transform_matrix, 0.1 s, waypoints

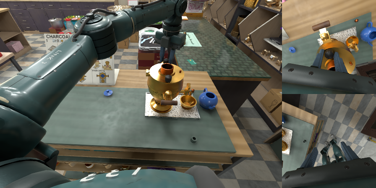R 335 -288 311, -1 0 -100, -57 -82 0, 72. L 630 135 247, 1 2 -100, -20 -98 -2, 32. Base. Head 23 44. Camera 105 32 543, 66 28 -70, 39 -92 0
right matrix: 0.824 -0.567 -0.006 0.335 -0.567 -0.824 0.001 -0.288 -0.005 0.003 -1.000 0.311; gripper: 0.072
left matrix: 0.979 -0.204 0.009 0.630 -0.204 -0.979 0.021 0.135 0.005 -0.022 -1.000 0.247; gripper: 0.032
base: 0.000 0.000 0.000
head: 0.406 0.769

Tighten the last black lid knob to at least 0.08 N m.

right matrix: 0.824 -0.567 -0.006 0.335 -0.567 -0.824 -0.005 -0.288 -0.002 0.008 -1.000 0.312
left matrix: 0.785 0.619 0.010 0.631 0.619 -0.785 0.017 0.135 0.019 -0.007 -1.000 0.248
head: 0.405 0.760
